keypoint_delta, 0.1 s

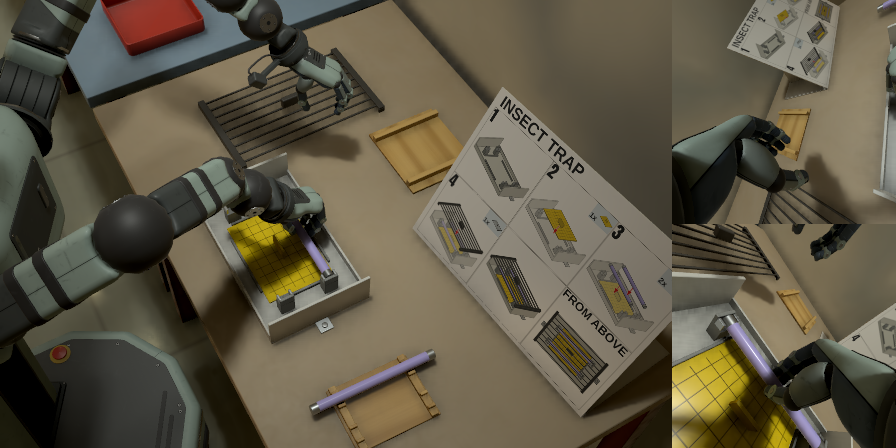R -59 1157 830, 0 100 0, 80 0 60, 12, tips 13 24 105, 18 49 106, 3 47 105, -11 44 103. L -22 1053 1004, -1 100 0, -100 -1 7, 41, tips 12 -13 105, 18 -66 105, 3 -66 105, -11 -66 102. Base. Camera 1204, 0 81 58, 100 0 0

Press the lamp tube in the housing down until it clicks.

R499497500512501507493501493t500504499i500498499m500499499r500499500 L500500500495500500504500499t500501500i500500500m500499500r500500500 B500500500
